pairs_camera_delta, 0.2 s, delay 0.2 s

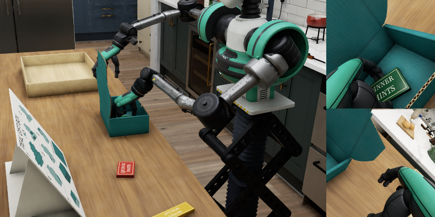R -245 -142 1819, -4 93 38, -87 15 -47, 69, tips 15 5 124, 24 89 125, 6 89 125, -10 40 66, -22 39 60. L -157 46 1652, -3 92 39, 100 3 -1, 50, tips 16 -13 125, 24 -78 125, 7 -78 125, -10 -43 56, -22 -42 51. Base. Camera 1552, 2 -92 -39

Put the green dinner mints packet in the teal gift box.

R: position x=+0 y=+0 z=+0 grip=+1 thumb thumb_x=+0 thumb_y=+0 thumb_z=+0 index index_x=+0 index_y=+0 index_z=+0 middle middle_x=+0 middle_y=+0 middle_z=+0 ring ring_x=+0 ring_y=+0 ring_z=+0 little little_x=+0 little_y=+0 little_z=+0 | L: position x=+1 y=+2 z=+0 rotation rx=+0.0 ry=+0.1 rz=-0.1 grip=+15 thumb thumb_x=+0 thumb_y=+8 thumb_z=+0 index index_x=+0 index_y=-8 index_z=+0 middle middle_x=+0 middle_y=-9 middle_z=+0 ring ring_x=+0 ring_y=+2 ring_z=+2 little little_x=+1 little_y=+0 little_z=+0 | base forward=+0 left=+0 turn_left=+0.0
